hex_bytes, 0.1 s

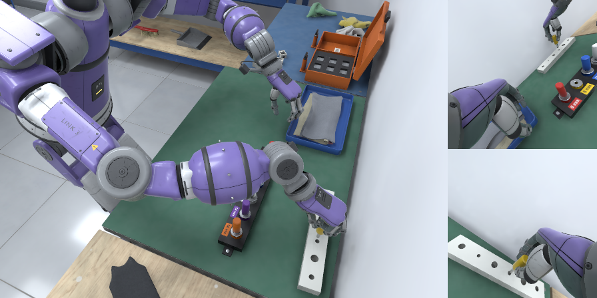R 225 640 356, 6 100 -3, 92 -7 -39, 12, tips 15 34 123, 23 62 125, 7 60 125, -10 43 56. L 186 629 737, 6 100 -4, -78 7 62, 35, tips 15 -22 124, 24 -72 125, 6 -72 125, -10 -40 66. Base. Camera 731, 0 73 68, 100 0 0

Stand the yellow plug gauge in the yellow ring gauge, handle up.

8437B27EA800800800FFF800800800800800800800800800800800800800800800800800800A29800800800800800800800800800800800800800800800
